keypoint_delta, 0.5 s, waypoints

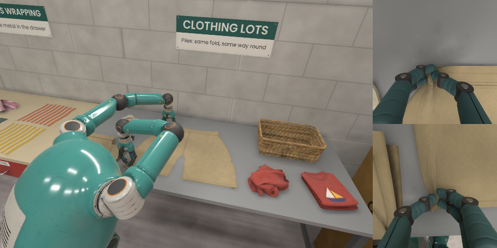R -285 810 903, 0 100 0, 97 0 -23, 0, tips 0 -6 146, 12 10 146, -12 10 146. L -84 810 1294, 4 98 21, 97 0 -23, 0, tips 0 1 144, 12 -7 148, -12 -20 144. Base. Camera 828, 2 52 85, 100 -4 0

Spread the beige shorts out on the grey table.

R501492500501500500501500500t500528483i500480490m500479490 L500500501504499498496499500t500477485i500524487m500511496 B500500500
